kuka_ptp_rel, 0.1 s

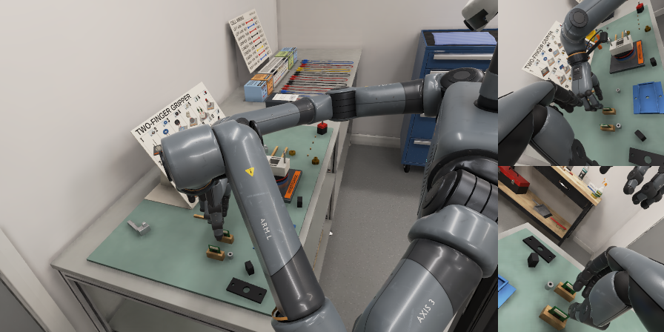R joints 78 15 -60 66 102 -61 -43, 569 194 104, -2 13 -99, -16 98 14, 17, tips 17 30 124, 25 64 124, 6 63 124, -13 40 67. L joints 19 62 19 122 91 -98 -7, 483 318 253, 0 -1 -100, -70 72 0, 96, tips 17 11 122, 29 -103 125, 6 -105 124, -18 -105 121. Torso joints 627. Base. Camera 166 668 660, 45 -70 -55, -87 -48 -9

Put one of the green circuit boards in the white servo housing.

R: PTP_REL {A1 -0.36, A2 -0.11, A3 -0.10, A4 -0.17, A5 -0.13, A6 0.16, A7 -0.34}
